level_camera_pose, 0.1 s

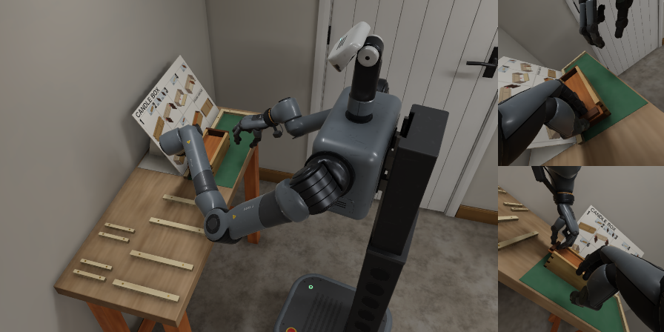R -47 1025 1182, -25 97 7, -93 -26 28, 34, tips 17 22 123, 26 72 125, 6 72 125, -13 40 66. L -221 1077 1130, 3 100 2, -28 3 -96, 8, tips 16 -33 123, 24 -57 125, 6 -58 124, -14 -42 57. Base. Camera 1162, -2 70 72, 100 3 0
R488756545475597507407474528034t500500500i500500500m500500500r500500500 L445769532503600502472503404008t500500500i500500500m500500500r500500500 B500500500

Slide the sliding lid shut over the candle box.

Rt500499500 L446769536502600502472503404000t506469486i499518492m500515493r500499499
